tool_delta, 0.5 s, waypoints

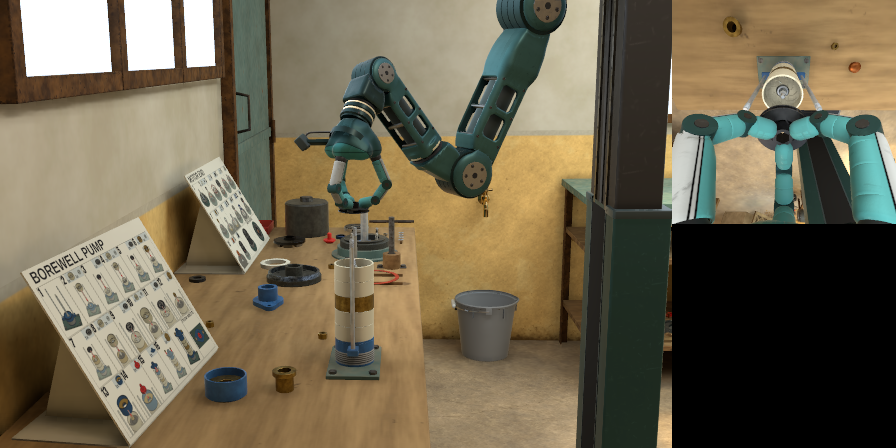R 28 269 1464, 0 100 0, 56 0 83, 16, tips 0 -17 135, 13 8 135, -15 8 136. Base. Camera 565, 0 20 98, 100 2 0

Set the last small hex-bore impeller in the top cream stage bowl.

R500500555500500500485t500504498i495496496m507493494 B500500500
